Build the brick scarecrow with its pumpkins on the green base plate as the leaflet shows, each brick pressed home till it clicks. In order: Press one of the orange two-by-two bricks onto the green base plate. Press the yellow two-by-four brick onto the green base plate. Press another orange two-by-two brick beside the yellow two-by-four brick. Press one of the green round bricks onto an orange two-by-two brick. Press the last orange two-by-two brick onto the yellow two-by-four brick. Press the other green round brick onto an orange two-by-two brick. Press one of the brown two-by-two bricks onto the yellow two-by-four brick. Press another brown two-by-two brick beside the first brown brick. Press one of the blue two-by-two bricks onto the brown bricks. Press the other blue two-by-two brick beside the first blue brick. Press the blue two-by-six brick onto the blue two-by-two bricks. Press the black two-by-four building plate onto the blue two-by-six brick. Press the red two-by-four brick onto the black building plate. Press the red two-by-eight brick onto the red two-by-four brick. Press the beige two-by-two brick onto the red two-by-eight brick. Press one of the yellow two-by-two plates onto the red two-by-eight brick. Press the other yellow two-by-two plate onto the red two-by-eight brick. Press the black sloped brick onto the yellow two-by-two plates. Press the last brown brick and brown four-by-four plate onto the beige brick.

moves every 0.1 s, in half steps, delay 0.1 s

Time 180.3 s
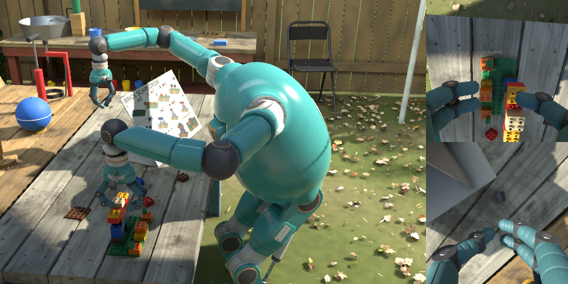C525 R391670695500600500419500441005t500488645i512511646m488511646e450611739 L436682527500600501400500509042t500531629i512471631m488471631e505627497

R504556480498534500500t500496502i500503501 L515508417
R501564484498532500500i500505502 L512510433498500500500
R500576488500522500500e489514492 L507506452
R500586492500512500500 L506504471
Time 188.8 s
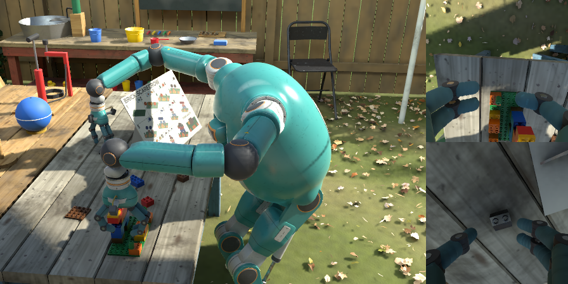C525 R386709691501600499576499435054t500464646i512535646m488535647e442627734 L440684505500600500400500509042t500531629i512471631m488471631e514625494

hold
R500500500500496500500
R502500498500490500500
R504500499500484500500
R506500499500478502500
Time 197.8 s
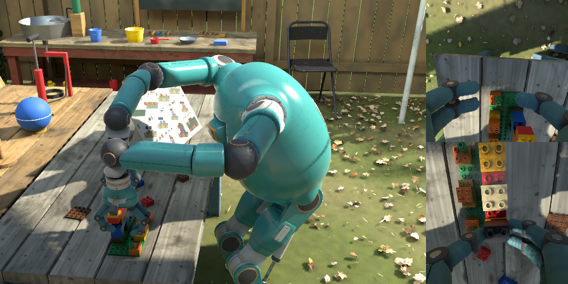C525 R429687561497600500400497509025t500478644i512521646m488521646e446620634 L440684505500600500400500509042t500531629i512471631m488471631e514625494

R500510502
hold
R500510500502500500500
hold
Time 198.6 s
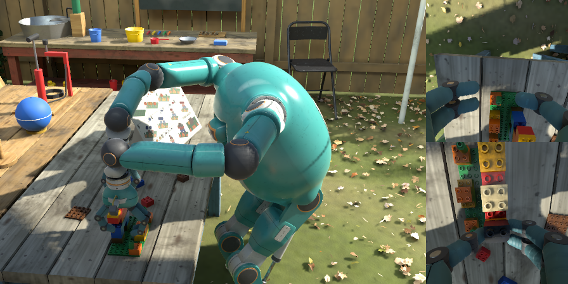C525 R429688562497600500400497509025t500478644i512521646m488521646e446620634 L440684505500600500400500509042t500531629i512471631m488471631e514625494

R502494500
hold
R500498500
hold
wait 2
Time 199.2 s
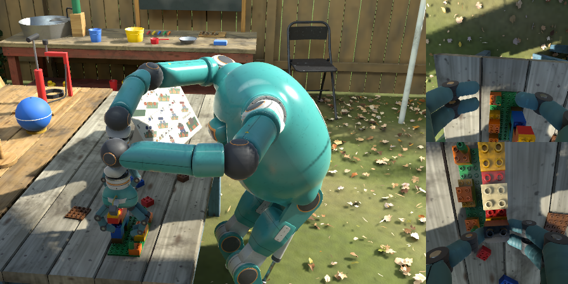C525 R429687562497600500401497510025t500478644i512521646m488521646e446619634 L440684505500600500400500509042t500531629i512471631m488471631e514625494

R500500498500498500500
hold
R498502500
R498504500
R500508500
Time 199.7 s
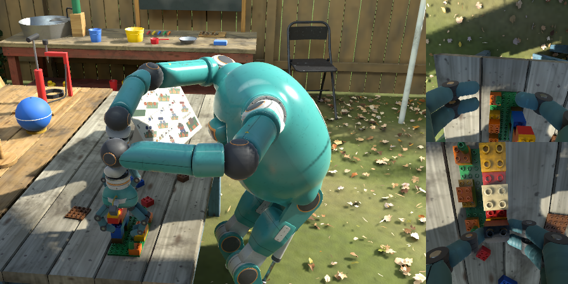C525 R429687561497600500400497509025t500478644i512521646m488521646e446620634 L440684505500600500400500509042t500531629i512471631m488471631e514625494

R500510500
R500510500
hold
hold
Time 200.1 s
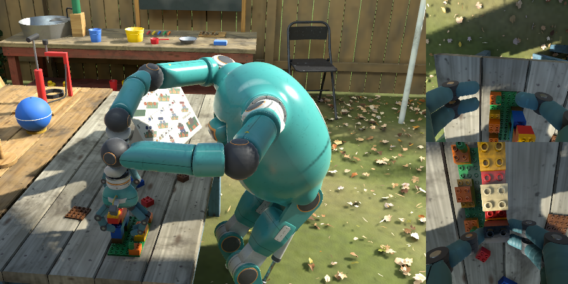C525 R429688561497600500400497509025t500478644i512521646m488521646e446620634 L441684506500600500400500509042t500531629i512471631m488471631e514625494

R500514500
R500520500
hold
R500514500
hold
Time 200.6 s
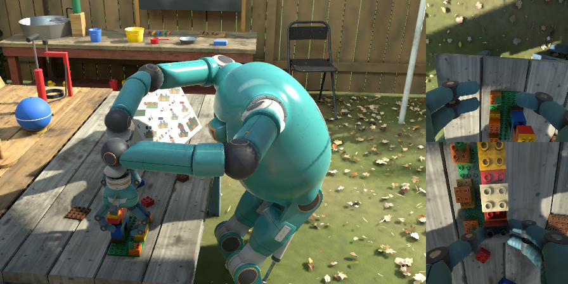C525 R429689561497600500400497509025t500478644i512521646m488521646e446621634 L441684506500600500400500509042t500531629i512471631m488471631e514625494

hold
R500506500t500512496i500489496m500489497
R500500500t500499500i500499500m500499500e502492500
R500498500t500499500i500501500m500501500
Rt500498500i500503500m500503500
Rt500497500i500504500m500504500
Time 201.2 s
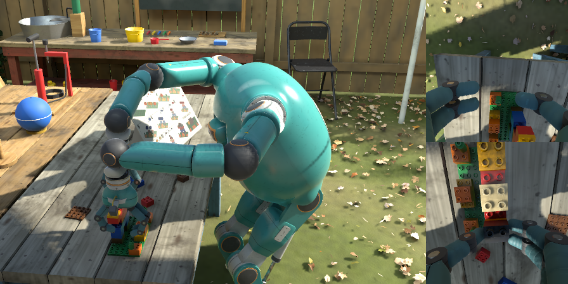C525 R429688561497600500400497509029t500476645i512522646m488522646e446620634 L440684505500600500400500509042t500531629i512471631m488471631e514625494

Rt500492500i500508500m500508500
Rt500489500i500510500m500510500
hold
Ri500505500m500505500 Lt500500501
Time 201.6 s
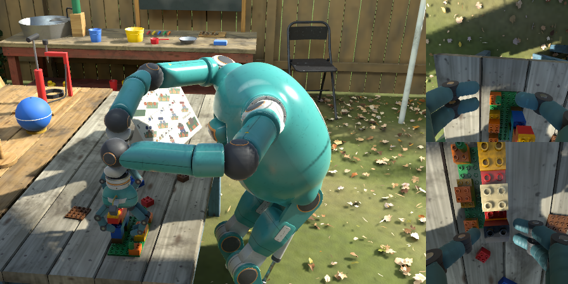C525 R429688561497600500400497509047t500467645i512531646m488531646e446620634 L440684505500600500400500509042t500531629i512471631m488471631e514625494

Rt500498501 Lt500503505i500496504m500496504
Lt500512512i500484513m500484513
Ri500501501 Lt500531517i500468516m500468516
Lt500538511i500466511m500467511
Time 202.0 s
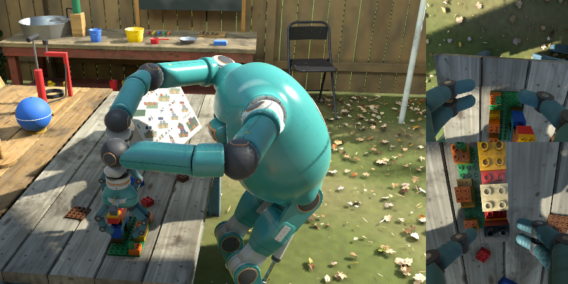C525 R429688561497600500400497509053t500464646i512534646m488534646e446620634 L440684505500600500400500509061t500539638i512460640m488460640e514625494

Lt500526504i500473503m500473503
Lt500515499
Lt500507499i500494499
Lm500498500
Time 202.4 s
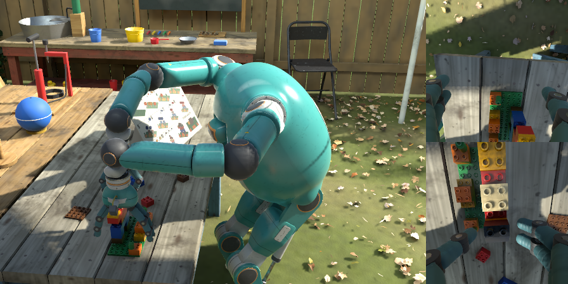C525 R429688561497600500400497509054t500464646i512535647m488534646e446620634 L440684505500600500400500509126t500575646i512427647m488426647e514625494

Lt500498499i500503500m500502500
R500488500 L502500511500502500500t500488500i500511500m500511500
R500472502 L505502525500504500500i500512500m500511500
R495450513 L512504547500506500500t500490499i500511499m500510499
R489436526 L517506564500508500500t500493499i500511499m500510499
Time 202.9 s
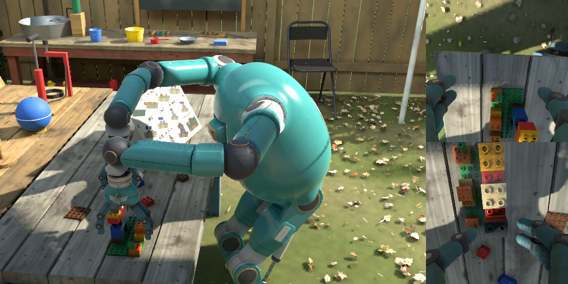C525 R429684562497600500400497509054t500464646i512535647m488534646e446618634 L441684509500600500401500511109t500564646i512438647m488437647e514625494

R476434552 L521508583500512500500t500494500i500512500m500511500
R466442575e463452577 L525510596500514500500t500494500i500512500m500512500
R459452590e463458589 L526510602500514498500t500494500i500506500m500505500
R458462596e466466593 L525508604500514498500t500492500i500505500m500505500
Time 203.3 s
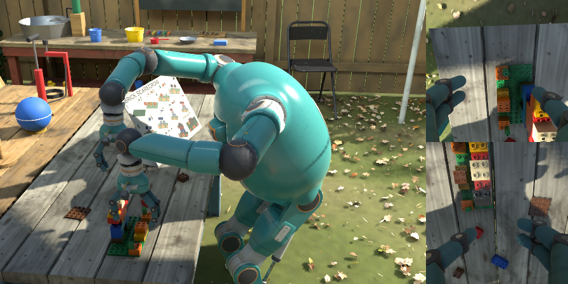C525 R423671575496600500400496509054t500464646i512535647m488534646e441609645 L446686528500600499402500520088t500556646i512452646m488450647e513626494

R457472598e470478594 L525510604502514498500t500492500m500504500
R455466597e477480591 L524508602502514500500t500501500i500503500m500503500
R457470598500498498500e483484590 L526510602500514498500t500502500i500501500
R457472598e490486588 L526510602500514498500t500497500m500501500
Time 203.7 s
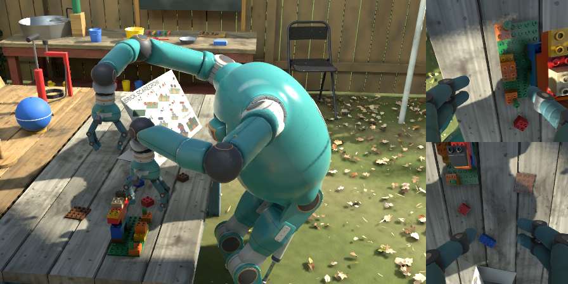C525 R414664596497600500400497509054t500464646i512535647m488534646e434603666 L451688550501600499405501530079t500551646i512455646m488454647e505629497

R455470597e495486582 L524510602500514498500t500497500i500501500m500502500e435516533
R455470597e499490579 L526510600502514498500t500493500i500505500m500506500
R457466598e504490578 L526506602502514500500t500499500i500500501m500501500
R459472598e507492572 L528510603500514498500t500498500i500498500
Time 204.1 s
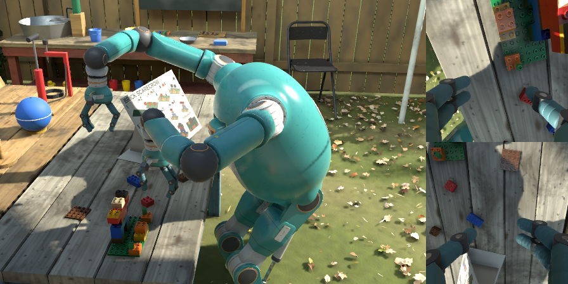C525 R404657617498600500400498508054t500464646i512535647m488534646e433600685 L457691572501600499408502540073t500547646i512458646m488457647e491633504

R457468598 L524508602500514498500
R457472598 L526510602500514498500
R459474598 L526510602500514500500
R465478601500500498500 L526510602500514500500
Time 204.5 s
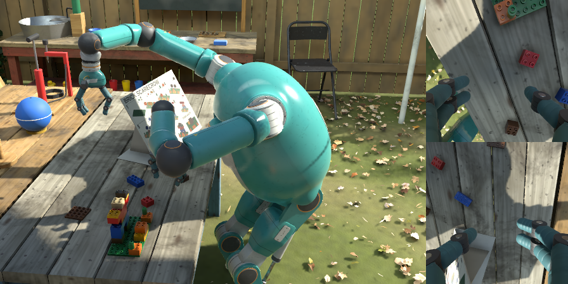C525 R395651639498600500400498508054t500464646i512535647m488534646e434599700 L462693595502600498413503550074t500546646i512455646m488456647e474638519

R472484607e521498563 L526510602502514498500
R480490608 L526510602502514498500
R490496608 L524514600500514500500
R498504609 L524520598500514500500
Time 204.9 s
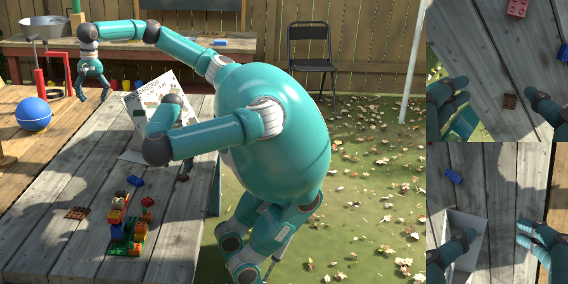C525 R390648662499600499400499508054t500464646i512535647m488534646e439600715 L468695617502600498419503559074t500546646i512455646m488456647e462642541

R501508612 L521532583500512498500
R506512611502500498500e540510567 L517542564502508498500
R506512599e540506556 L509542536502504500500
R506510587 L503536515
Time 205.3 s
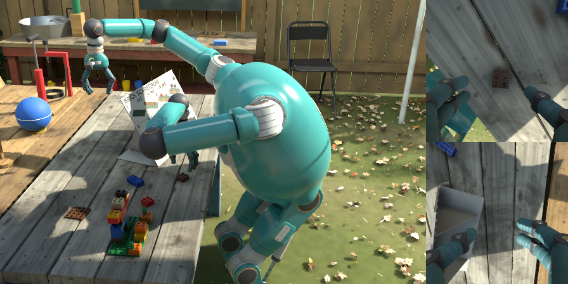C525 R391650686500600500400500508054t500464646i512535647m488534646e447602731 L472702634503600498424504565074t500546646i512455646m488456647e457647560

R506508568 L502522502
R503506547 L500508500
R501504525
hold
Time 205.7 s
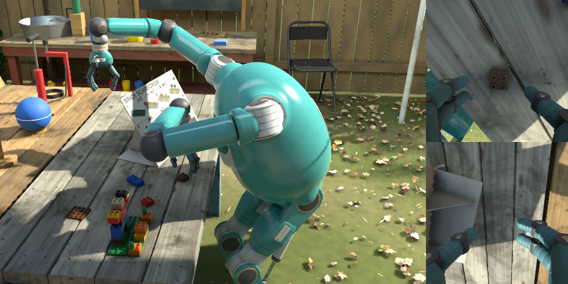C525 R392651699500600500400500508054t500464646i512535647m488534646e453604739 L472706635502600498424503565074t500546646i512455646m488456647e457650562

hold
L500510500t500498500i500503500m500503500
L498520500t500490500i500511500m500511500
L498528500t500488500i500512500m500512500
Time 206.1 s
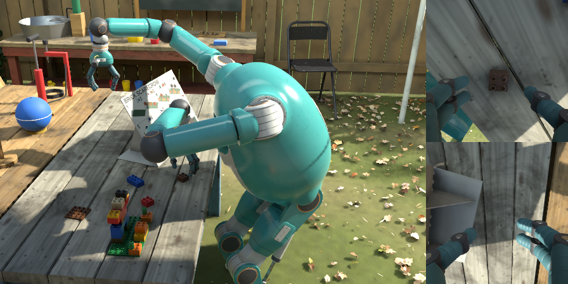C525 R392652699500600500400500508054t500464646i512535647m488534646e453604739 L472708635502600498424503565071t500545646i512456646m488457647e457650562

L500530500t500488500i500512500m500512500
L500524500t500488500i500512500m500512500
L500514500t500488500i500512500m500512500
Lt500487500i500512500m500512500
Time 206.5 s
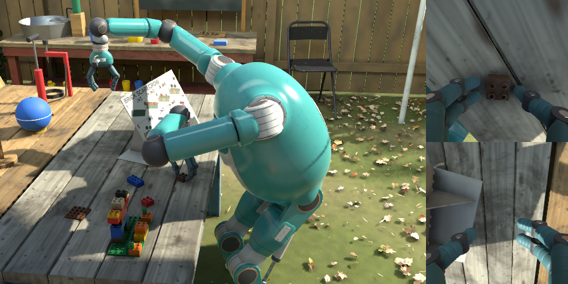C525 R392652699500600500400500508054t500464646i512535647m488534646e453604739 L472713634502600498424503565041t500530646i512471647m488472647e458653562

Lt500496499i500503500m500503500
Lt500487495i500509497m500510497
Lt500478490i500516494m500517493
Lt500474488i500520493m500521492
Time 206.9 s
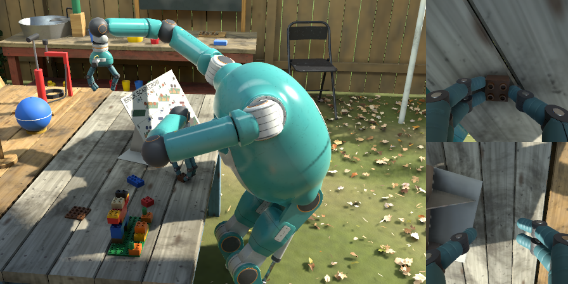C525 R392652699500600500400500508054t500464646i512535647m488534646e453604739 L472714635502600498424503565027t500522645i512478646m488478647e458654562

Li500520493m500521492
L498498500t500475489m500521492
L496488497
L489478494
L471474480500498500500
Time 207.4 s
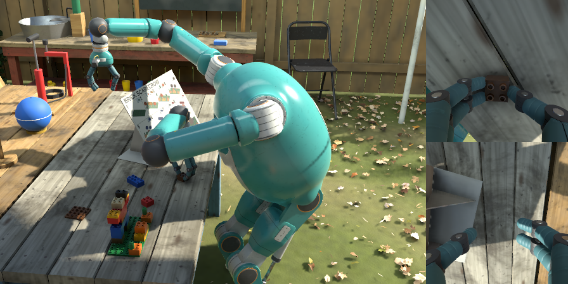C525 R392652699500600500400500508054t500464646i512535647m488534646e453604739 L471713634502600498424503565025t500521644i512478646m488479646e458653561

L449474466500494500500
L427482454500490500500e504472448
L417490446500488498500
L411494443500486498500
